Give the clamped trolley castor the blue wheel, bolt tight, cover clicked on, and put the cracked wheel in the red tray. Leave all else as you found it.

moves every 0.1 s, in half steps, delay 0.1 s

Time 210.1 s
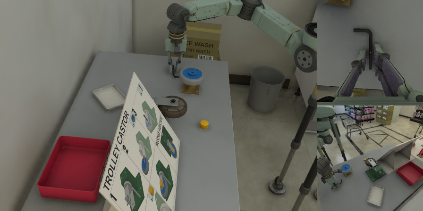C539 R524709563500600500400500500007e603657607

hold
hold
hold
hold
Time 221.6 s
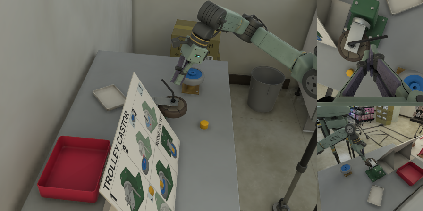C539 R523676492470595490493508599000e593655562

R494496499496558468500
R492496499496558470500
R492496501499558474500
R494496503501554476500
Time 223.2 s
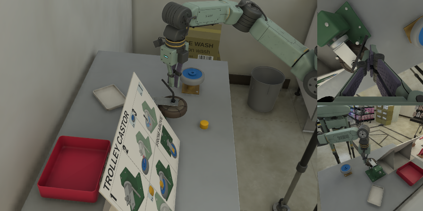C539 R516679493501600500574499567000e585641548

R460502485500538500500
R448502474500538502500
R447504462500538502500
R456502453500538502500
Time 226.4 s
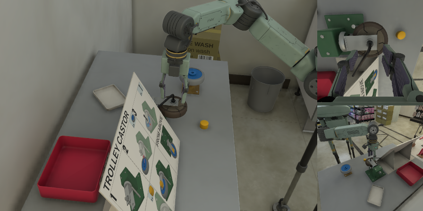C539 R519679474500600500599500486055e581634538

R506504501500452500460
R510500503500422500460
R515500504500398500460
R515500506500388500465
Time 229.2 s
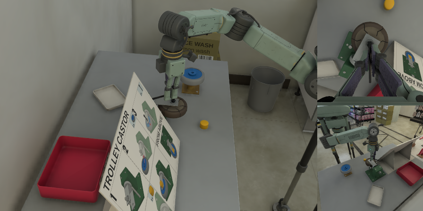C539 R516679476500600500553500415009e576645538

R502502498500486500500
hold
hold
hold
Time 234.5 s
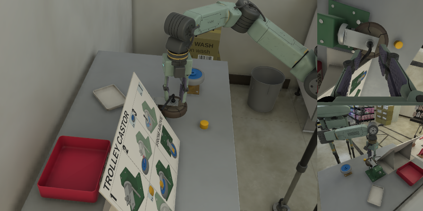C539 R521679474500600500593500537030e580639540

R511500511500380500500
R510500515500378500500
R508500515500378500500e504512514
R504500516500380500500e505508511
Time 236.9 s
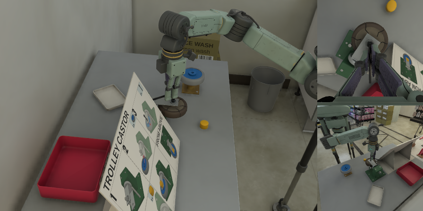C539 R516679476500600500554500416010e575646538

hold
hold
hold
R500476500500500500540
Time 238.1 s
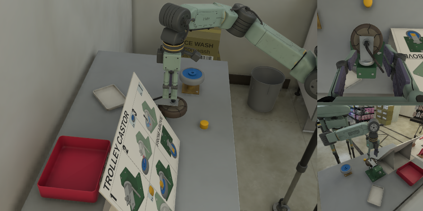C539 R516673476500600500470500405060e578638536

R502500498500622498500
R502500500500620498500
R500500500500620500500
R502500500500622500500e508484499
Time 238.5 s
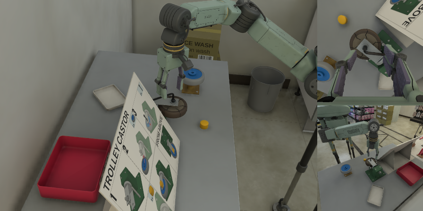C539 R516673476500600500408500462060e581633536

R502500498500622500500e504492499
R502500498500620500500e496506501
R502500500500622500500
R502500500500622498500e498504500
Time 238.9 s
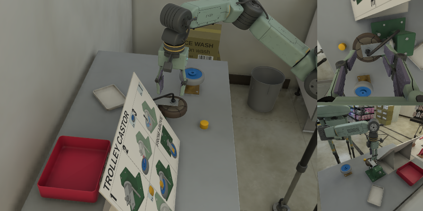C539 R517673475500600500417500556060e581632536

R500498500500622498500e500500498
R500500498500622500500e498502500
R502500498500622500500e500500502
R502500498500620500500e498502500
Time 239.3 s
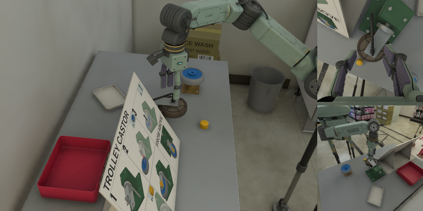C539 R517673475500600500489500599060e581632536

R502502500500622498500e498502500
R502500500500624498500e502494498
R502500500500620500500e500502502
R500500498502622500500
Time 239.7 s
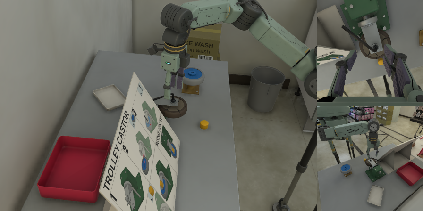C539 R517673475500600500569500572060e581632536

R500500498500622498500e498504500
R502498498500624498500e500498498
R502500500500616500500
R502500500502598500500
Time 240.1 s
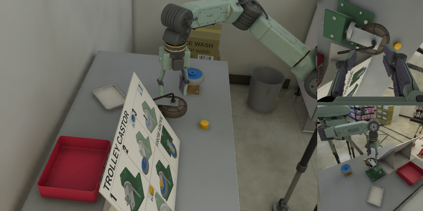C539 R517673475500600499600500503060e582631536

R502500500500570500500
R500500500500538500500
hold
R498500498500502500500
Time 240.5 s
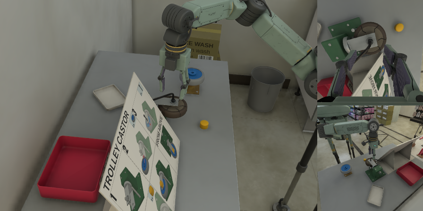C539 R518673475500600500592500461060e583628535

hold
R500500500
R500500500500500500503
R500500500500500500503
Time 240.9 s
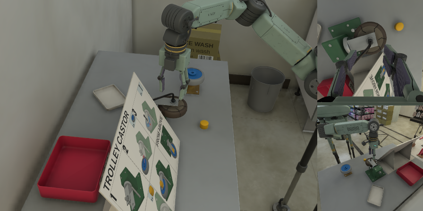C539 R517673474500600500592500461062e583628535

R500502500
R500516500
R500528500
R500530500
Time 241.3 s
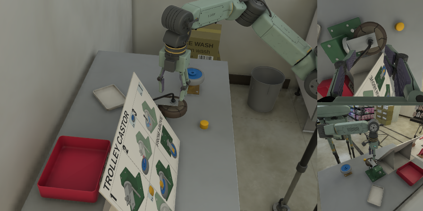C539 R517677474500600500592500461063e583629535

R502520500500496500460
R504510499500476500460
R506504499500450500460
R512500498500416500460e492528513
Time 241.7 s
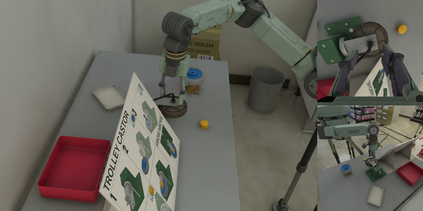C539 R518679474500600500598500478044e582631537

R516500500500394500460
R517500504500382500464
R515500506500380500500
R513500508500380500500
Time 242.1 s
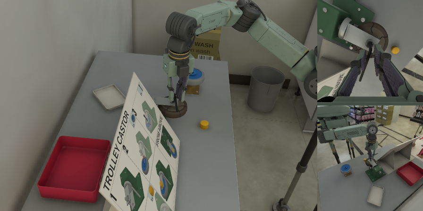C539 R522679475500600500577500564005e581638540

R510500513500380500500
R508500515500380500500
R504500516500378500500
R500500516500380500500e503510510
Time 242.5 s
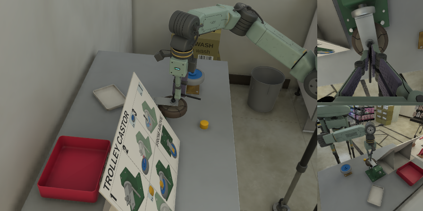C539 R523678478500600500501500600005e580643543

R498500516500380500500e503506508
R494502515500378500500e503502506
R492502513500380500500e504496503
R489502511500380500500
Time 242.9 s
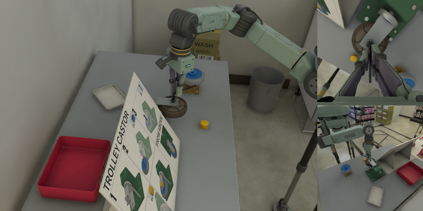C539 R521678481500600500424500565005e581644544

R487502508500378502500e500498498
R486502504500380500500e497498494
R484502502500378500500e491506491
R486502498500378500500e493498489
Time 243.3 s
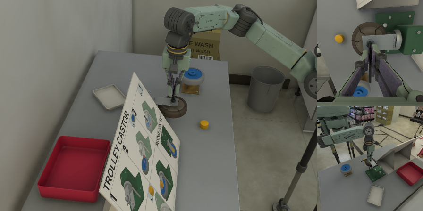C539 R519678482500600500400500495005e580644543

R485502496500378502500e493498489
R487502492500378502500e488508487
R489502489500378500500e492498487
R492502487500378500500e492494487
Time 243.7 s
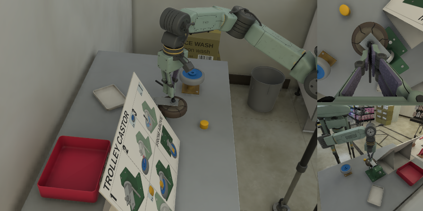C539 R516678480500600500440500420004e578644540

R494502487500380502500
R498502484500378500500
R500502486500384500500e495498491
R502502488500400500500e501490494
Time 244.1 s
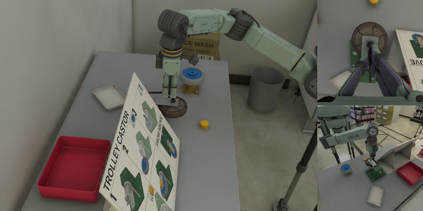C539 R515678477500600500521500402004e576645538

R503502492500426500510e502496498
R501502496500462500508
R500502498500488500500
hold
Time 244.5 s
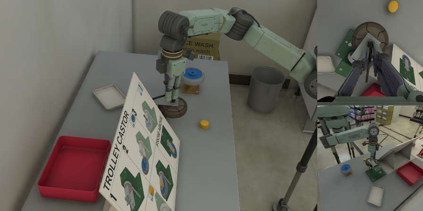C539 R515679476500600500552500415014e576644538

hold
R500500500500500500500
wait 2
R500476500500500500540
R500456500500504500540
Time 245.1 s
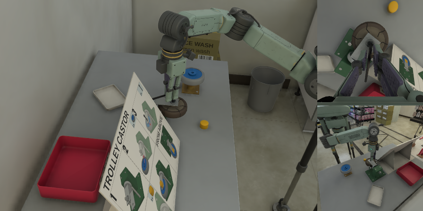C539 R515677476500600500552500415014e576644537

R502462500500524500540
R502486500500550500540
R500500500500582500536
R500502500500606500500
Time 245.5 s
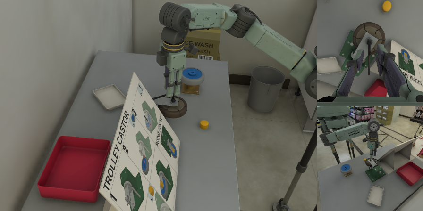C539 R516673476500600500522500402042e577640536

R502500500500620500500
R502500500500622498500
R500500498500622498500
R502500498500620500500
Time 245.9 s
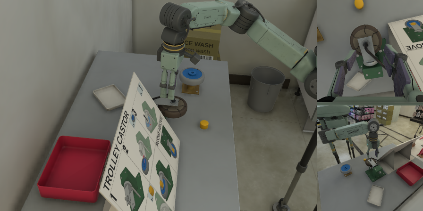C539 R516673476500600500440500420061e579635536

R502500498500620500500e508484499
R502500500500620500500e504492499
R500500500500622498500e502496500
R502500500500620498500e500500500
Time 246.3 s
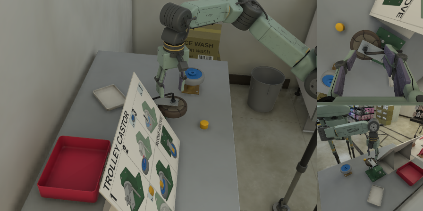C539 R516673476500600500401500484061e581632536

R502498498500620500500
R502500498500620500500e500502500
R502498500500624500500e498502500
R500502500500624498500e494510503
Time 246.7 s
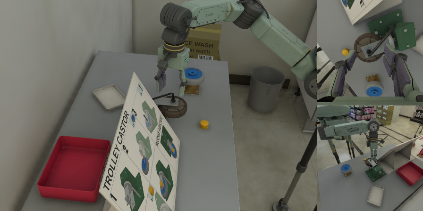C539 R517672475500600500431500573061e581632536

R500500500502622500500
R502500498500620500500e498504500
R502500498500622500500
R502502500500622498500e498506500
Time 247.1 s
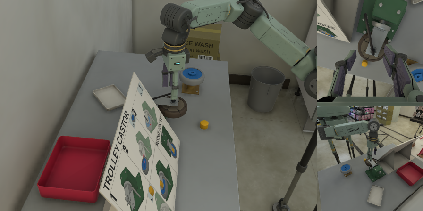C539 R517672475500600500501500600061e581632536

R502500500500622498500e498500500
R502500498500622500500e496506501
R500500498502622500500e498502498
R502500498500620498500e500498498
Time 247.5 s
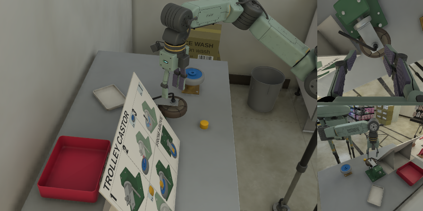C539 R517673475500600500577500563061e581633536

R502500500500622498500e500500500
R502500500500616500500
R500500498500596500500
R500498500500570500500
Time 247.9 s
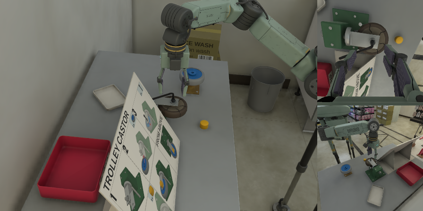C539 R517673475500600500597500478061e582630535

R500500500500540500500
hold
hold
hold
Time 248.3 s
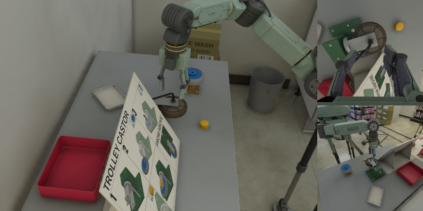C539 R517673475500600500592500461061e583629535

R500500500500500500505
hold
hold
hold
R500508500
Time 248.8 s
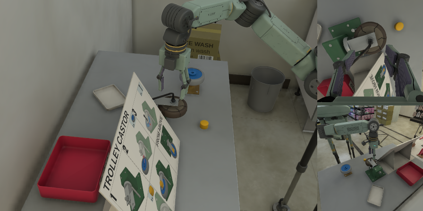C539 R517673475500600500592500461066e583629535

R500522500
R500530500
R500526500e493516507
R502516500500486498460
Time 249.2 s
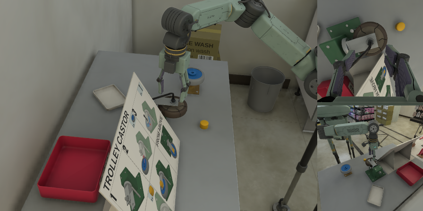C539 R517678474500600500592500461066e582631536

R506506499500464500460
R510502499500434500460
R514498498500404500460
R514500500500388500460
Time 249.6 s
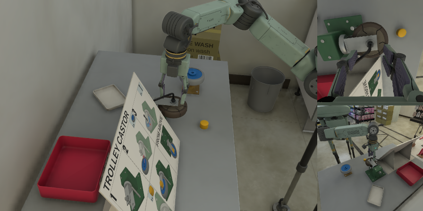C539 R519678474500600500600500494049e581635538

R515500504500382500460
R515500508500380500464
R514500512498380500500
R510500515498382500500e494536517
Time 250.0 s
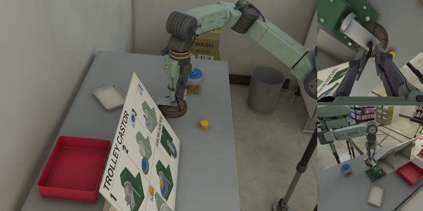C539 R522678475500600500571500570013e580640541

R506500515500380500500e496532513
R502500514500378502500e505504509
R500500514500380500500e505502507
R496500515500380500500e505500507
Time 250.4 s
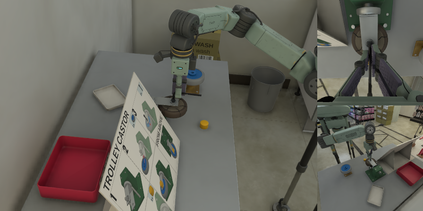C539 R523678479500600500493500600005e580644544

R494502513500380500500e505498505
R491502511498380500500e501506504
R489502509500380500500e502498500
R489502507500390500500e499496496
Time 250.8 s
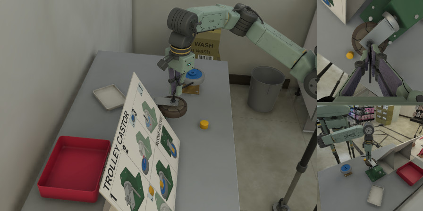C539 R521678482500600499420500560004e581644544

R490502503500416500500
R494502501500444500510
R498502500500474500508
hold
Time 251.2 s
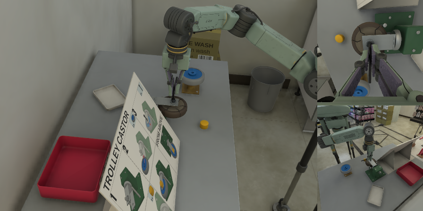C539 R519678482500600500400500510013e580645544

hold
R501496510496500501500
R504490528490500501500
R504488532488502502500
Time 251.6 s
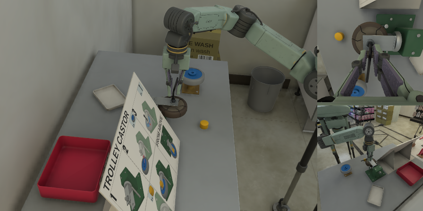C539 R519678483500600498400500510014e582645546

R502494518
R500500502498500500486
hold
R500500500
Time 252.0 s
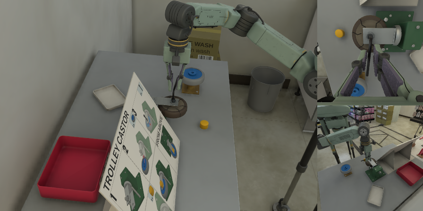C539 R520677487499600493401500510010e583646549

hold
hold
hold
hold
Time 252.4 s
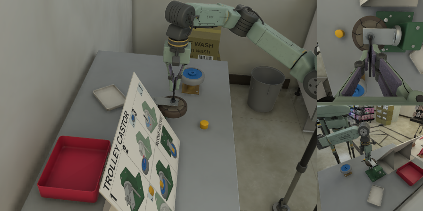C539 R520677487499600493401500510005e583646549

hold
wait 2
R500488500
R502478502501500496500
R519476506500500486500e503474490
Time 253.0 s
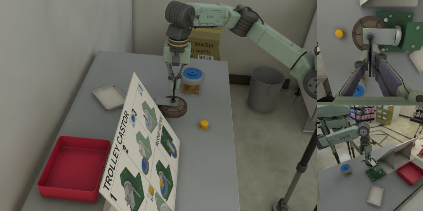C539 R520675487500600494401501510005e583645548

R539488509499500474500e510472497
R575506519497502460500e516488512
R604526527496504450500e528496529
R617550532497504446500e531512540
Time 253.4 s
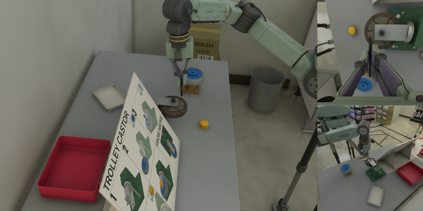C539 R531675490521597492403522511005e587641550

R612568528497502448500e531516540
R594588522498502454500e525524535
R573598519497502462500e514536529
R546588510498502472500e504524514
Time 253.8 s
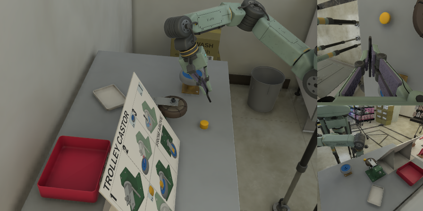C539 R552690496552585491416553513005e592646558

R523570505500500484500e498512502
R506546501499500494500e496508499
R500530500
R494516501500500502500
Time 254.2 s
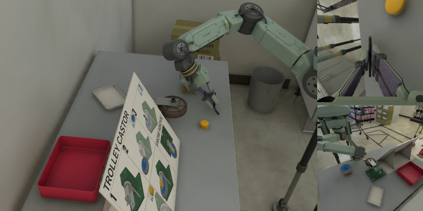C539 R557704497561579489422562513005e591649558

R488510503503500506500
R488506502503500512500
R492506501503500520500
R494508501506500530500
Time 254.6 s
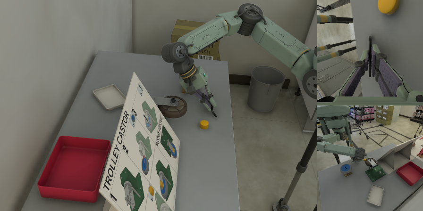C539 R555705497557582491419558513005e592648559

R494510501507502535500
R496512501509502537500e537486523
R498512500509502539500e539490525
R500514500509500539500e541484523
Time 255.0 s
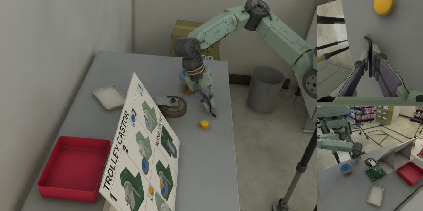C539 R555706497536593493408537515006e600645564

R502514500509500539500e543482521
R504514499509500537500e537502523
R502512500506500533500e529518523
R502508500503500524500e522514517
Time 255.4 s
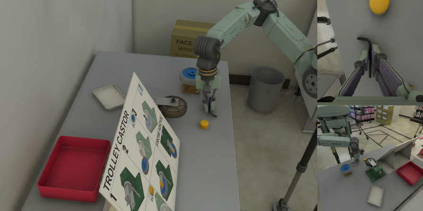C539 R555708497509600498402510516005e607645569

R502508500504500514500e511506509
hold
R502506500502500502510
R502506500502500500509
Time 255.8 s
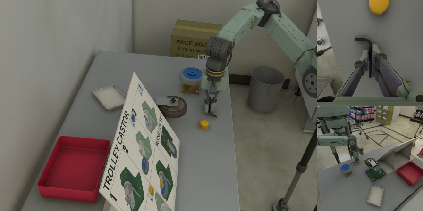C539 R555709497500600499401500516007e609646570

hold
hold
hold
hold
R498480500500500500512
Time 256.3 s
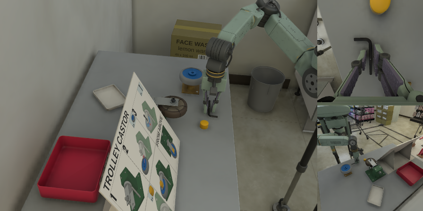C539 R555709497500600500401500516015e609646570

R494458497500502500500
R474432487500508498500
R453416476498514496500
R430406460495520493500e434490454
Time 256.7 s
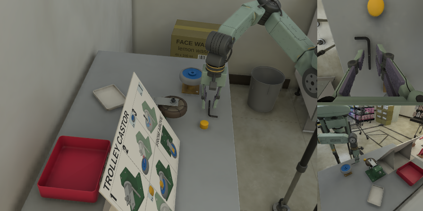C539 R551699495501600500402501520027e606640565

R417410452491526491500e420500444
R409418447489532491500
R406424445489538493500
R409448449498542500500
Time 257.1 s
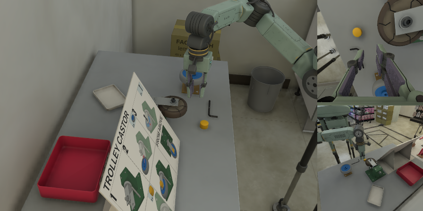C539 R534680485506600492408509539027e590637552

R416476458509542507500
R436498472515532508500
R462510485515520508500e475496463
R483512496509510505500e486506486
